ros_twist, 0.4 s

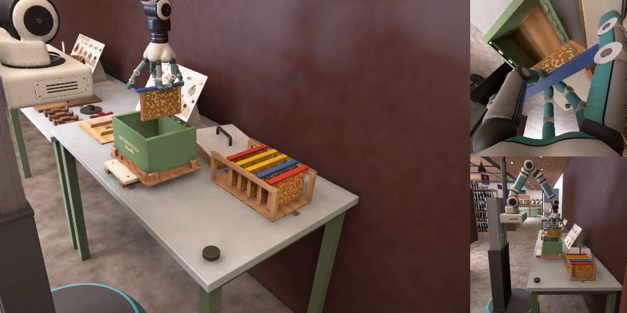R 466 77 324, 0 0 -100, 0 -100 0, 19, tips 0 -18 147, 102 -33 138, 10 14 146, -10 14 147, -102 -33 138. Base. Camera -189 -1037 718, 60 65 -46, 75 -65 6

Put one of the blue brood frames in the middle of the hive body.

twist: {linear: {x: -0.057, y: 0.083, z: -0.094}, angular: {x: 0.00, y: 0.00, z: 0.00}}
gripper: {position: 0.005}
thumb: {thumb_x: 0.000, thumb_y: 0.000, thumb_z: 0.000}
index: {index_x: 0.000, index_y: 0.000, index_z: 0.000}
middle: {middle_x: 0.000, middle_y: 0.000, middle_z: 0.000}
ring: {ring_x: 0.000, ring_y: 0.000, ring_z: 0.000}
little: {little_x: 0.000, little_y: 0.000, little_z: 0.000}
cmd_vel: {linear: {x: 0.000, y: 0.000}, angular: {z: 0.000}}
